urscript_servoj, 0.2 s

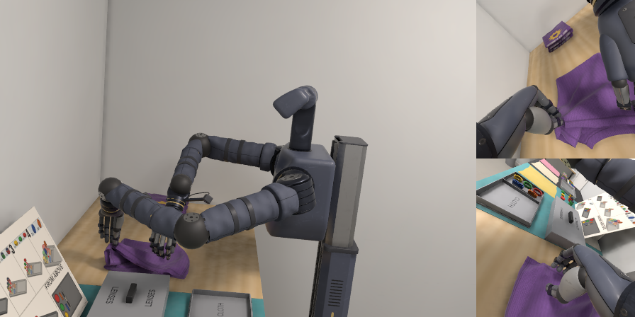R joints 94 13 -105 102 80 -39 17, 432 124 865, 0 0 -100, 22 98 0, 32, tips 14 23 124, 21 70 126, 4 70 125, -13 69 122, -28 71 109. L joints 72 34 -67 75 98 -71 -45, 605 120 887, 0 0 -100, -18 98 0, 0, tips 14 -38 125, 17 -51 126, 3 -48 126, -13 -47 122, -28 -49 109. Torso joints 624. Base. Camera 228 1734 1536, 1 -98 -21, -100 -3 9
servoj([1.6329, 0.2279, -1.8351, 1.7818, 1.3918, -0.6844, 0.3013]) # right
rq_move(169) # right
set_thumb([0.014, 0.023, 0.124]) # right
set_index([0.021, 0.070, 0.126]) # right
set_middle([0.004, 0.070, 0.125]) # right
set_ring([-0.013, 0.069, 0.122]) # right
set_little([-0.028, 0.071, 0.109]) # right
servoj([1.2593, 0.5921, -1.1693, 1.3089, 1.7082, -1.2422, -0.7886]) # left
rq_move(255) # left
set_thumb([0.014, -0.038, 0.125]) # left
set_index([0.017, -0.051, 0.126]) # left
set_middle([0.003, -0.048, 0.126]) # left
set_ring([-0.013, -0.047, 0.122]) # left
set_little([-0.028, -0.049, 0.109]) # left
set_torso([0.624])
set_base([0.000, 0.000, 0.0000])

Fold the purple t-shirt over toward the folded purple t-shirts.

servoj([1.6080, 0.2134, -1.8487, 1.7760, 1.3446, -0.6726, 0.3314]) # right
rq_move(171) # right
set_thumb([0.015, 0.024, 0.124]) # right
set_index([0.021, 0.069, 0.126]) # right
set_ring([-0.013, 0.070, 0.122]) # right
set_little([-0.028, 0.072, 0.109]) # right
set_thumb([0.017, -0.063, 0.116]) # left
set_index([0.020, -0.037, 0.120]) # left
set_middle([0.004, -0.042, 0.122]) # left
set_little([-0.027, -0.049, 0.109]) # left
set_base([0.000, 0.000, -0.0001])
